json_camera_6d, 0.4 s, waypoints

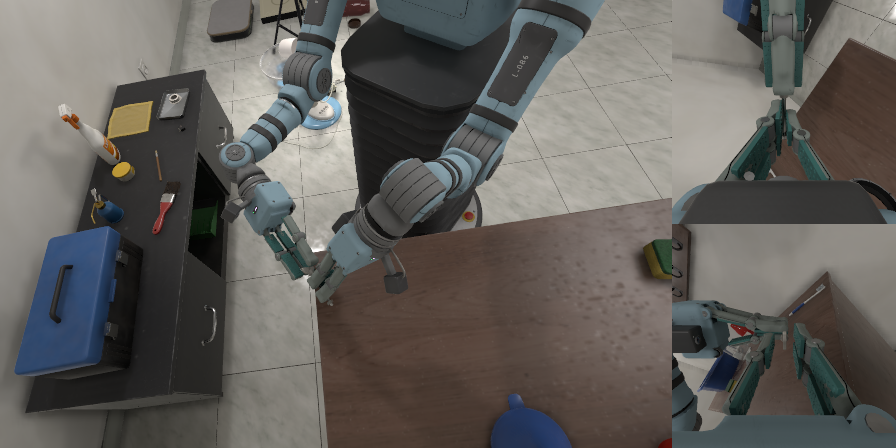R -55 63 588, 56 77 -30, -48 60 64, 24. L -20 98 565, -48 60 64, 68 -21 70, 4. Camera 661, -13 -46 -88
{"right": {"position": [-0.055, 0.063, 0.588], "rotation": [-0.675, 0.213, -0.706, -0.480, 0.600, 0.640], "gripper": 0.024}, "left": {"position": [-0.020, 0.098, 0.565], "rotation": [-0.553, -0.775, 0.305, 0.679, -0.208, 0.704], "gripper": 0.004}}

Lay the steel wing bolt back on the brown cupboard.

{"right": {"position": [-0.077, 0.032, 0.601], "rotation": [-0.675, 0.214, -0.706, -0.479, 0.601, 0.640], "gripper": 0.024}, "left": {"position": [-0.013, 0.106, 0.566], "rotation": [-0.637, -0.729, 0.250, 0.631, -0.306, 0.713], "gripper": 0.000}}
